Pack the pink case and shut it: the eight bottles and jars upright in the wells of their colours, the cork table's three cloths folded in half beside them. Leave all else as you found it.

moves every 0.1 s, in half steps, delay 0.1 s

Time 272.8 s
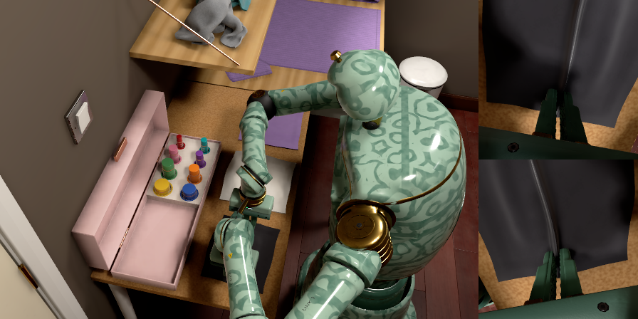C550 R509777423498600494404500527007e518731498 L500777386502600506596500473006e516720313

R503446501499502498500 L502446499500500500500
R501438502 L501440502
R498436501500500500500 L498436501
R492436500501498502500e492454496 L492436500501500502500
R484440501502498506500e494458495 L484440501501500504500
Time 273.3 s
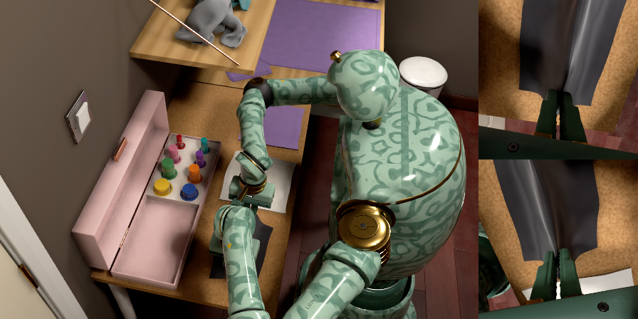C550 R508761423498600493404500527006e515716498 L499761386501600507596501473006e515712312

R467450502503498510500 L470450503501498510500
R453460504504498513500 L457460503502496514500
R443470505503498518500 L449470503503496518500
R439478504504496520500 L442478503504498520500
R437484505504496520500e500502492 L440482504504498520500
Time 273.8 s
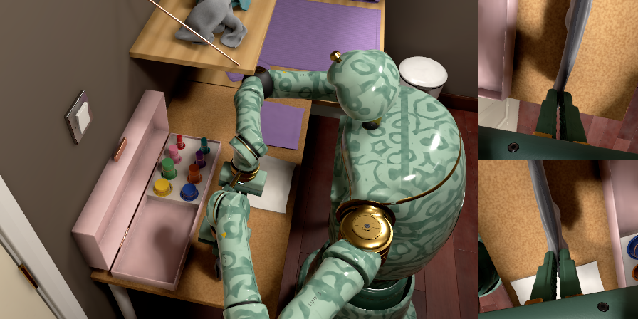C550 R497750424486599496404488525006e514709496 L488750387489599509596513475006e513709314

R437484505505498522500e499506490 L440484504506496519500
R435486506505498522500 L440484504507496521500
R435488506504496520495 L440486504504496520500
R435492508505496517500 L439490506503498518500
R437496511505498515500 L438496511503498516500
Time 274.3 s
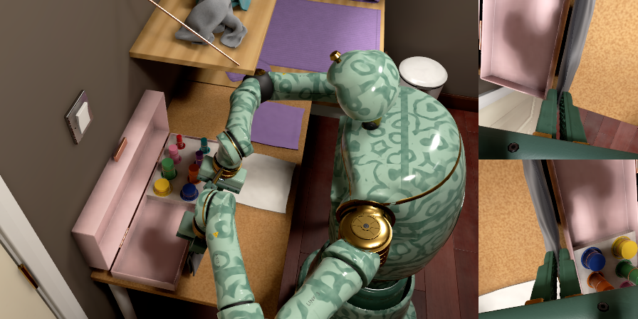C550 R479746426470595499407471521004e514710493 L472746388472595513593530479006e511710315

R437500511502500514500 L438500511504500513500
R437504511502500512500 L439504513504500511500
R437508511501500510500 L439506513501500510500
R437508513501500510500 L437508513501500510500
R440508515501500510500 L439508513503500510500
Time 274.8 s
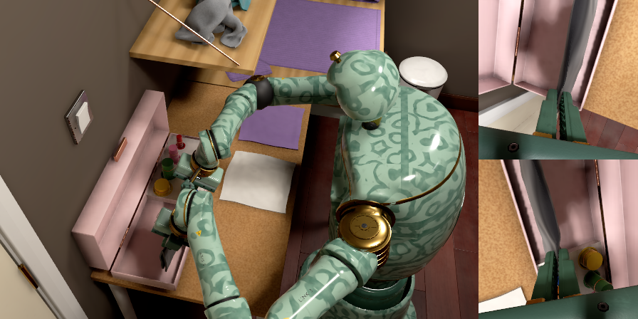C550 R464747429462592502410462520004e514713491 L457747391464592515590539480006e507713320

R441508512501500510500 L441508512503500510500
R447508510501500510500 L449506512500500508500
R455506510500500508500 L455506510500500506500
R465504509500500506500 L465504509502500506500
R475504506500500506500 L475502506502500506500
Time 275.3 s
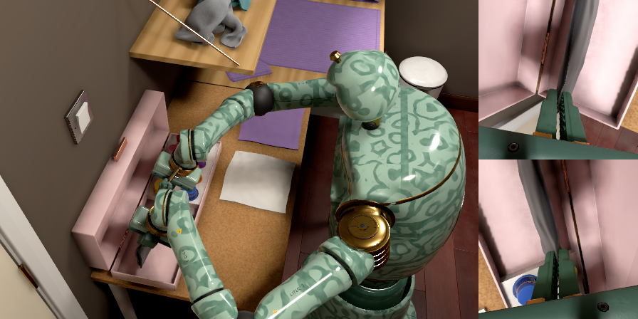C550 R449749432455589503412456519004e514715488 L442749394458589516587545481006e502717326

R486502502 L488500502
L496500501
hold
hold
hold
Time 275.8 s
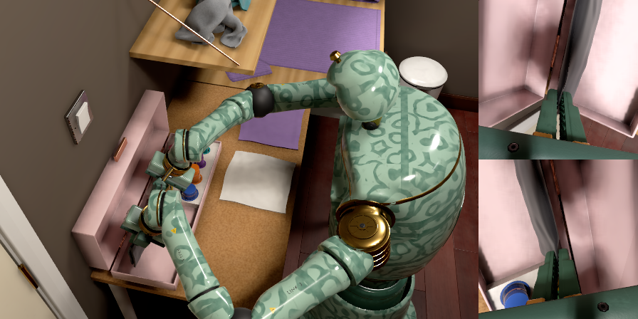C550 R445750433453588503414454519004e514716487 L438749395456588517586547481006e502718328

hold
hold
hold
hold
hold
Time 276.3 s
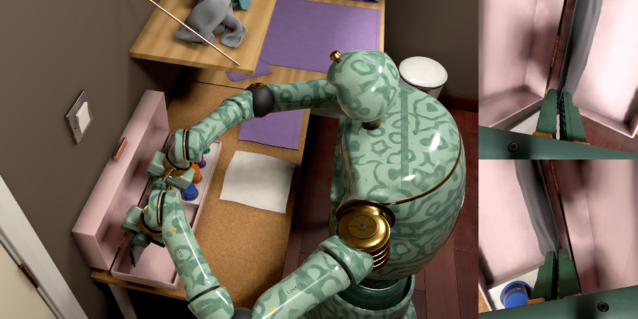C550 R445750433453588503414454519004e514716487 L438749395456588517586547481006e502718328

hold
hold
hold
hold
hold
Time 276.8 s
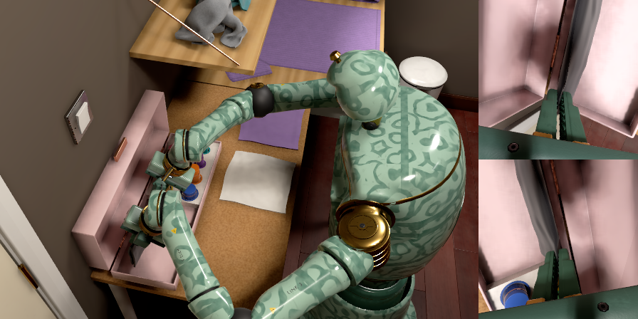C550 R445750433453588503414454519004e514716487 L438749395456588517586547481006e502718328

hold
hold
hold
hold
hold
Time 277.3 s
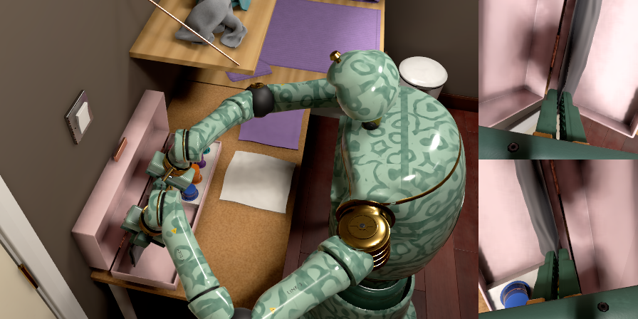C550 R445750433453588503414454519004e514716487 L438749395456588517586547481006e502718328

hold
hold
hold
hold
hold
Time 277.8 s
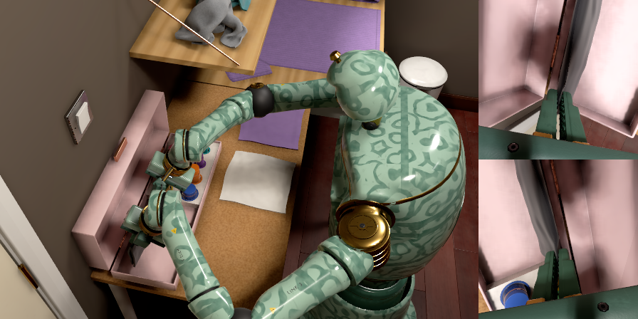C550 R445750433453588503414454519004e514716487 L438749395456588517586547481006e502718328

hold
hold
hold
hold
hold
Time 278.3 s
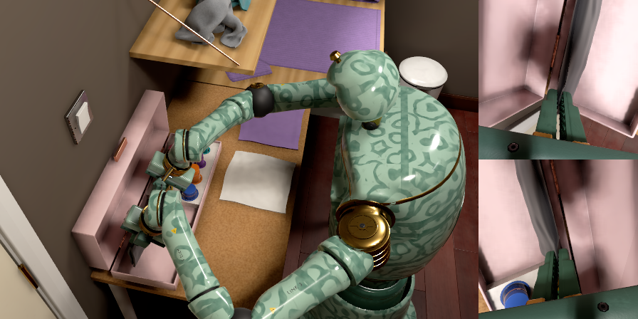C550 R445750433453588503414454519004e514716487 L438749395456588517586547481006e502718328

hold
hold
hold
hold
hold
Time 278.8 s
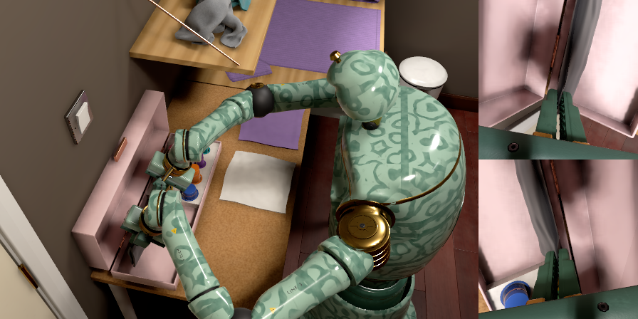C550 R445750433453588503414454519004e514716487 L438749395456588517586547481006e502718328

hold
hold
hold
hold
hold
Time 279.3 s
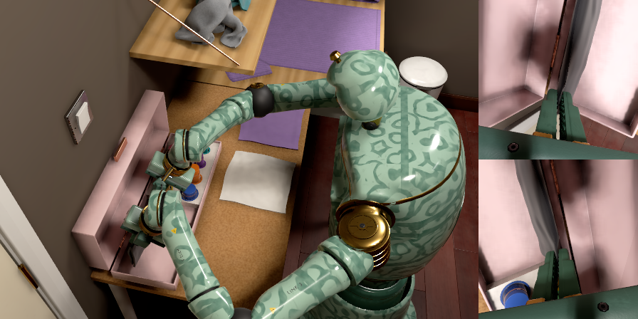C550 R445750433453588503414454519004e514716487 L438749395456588517586547481006e502718328

hold
hold
hold
hold
hold
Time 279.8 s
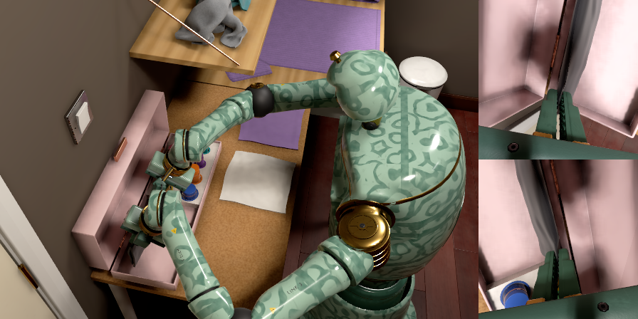C550 R445750433453588503414454519004e514716487 L438749395456588517586547481006e502718328

hold
hold
hold
hold
hold
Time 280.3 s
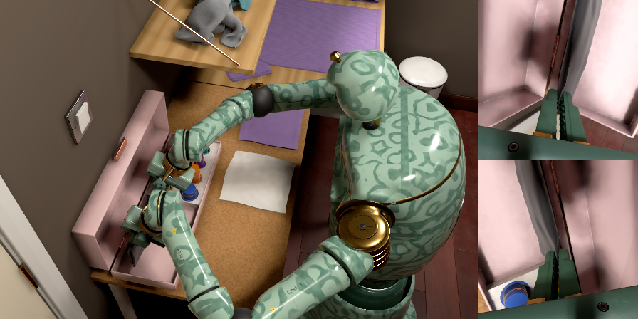C550 R445750433453588503414454519004e514716487 L438749395456588517586547481006e502718328

hold
hold
hold
hold
hold
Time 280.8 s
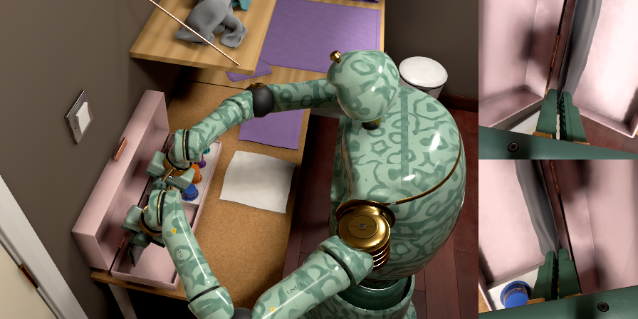C550 R445750433453588503414454519004e514716487 L438749395456588517586547481006e502718328

hold
R498502501 L498504501
R492508502501498502500 L494510502
R488514502 L489516504
R486518502501500502500 L486518502
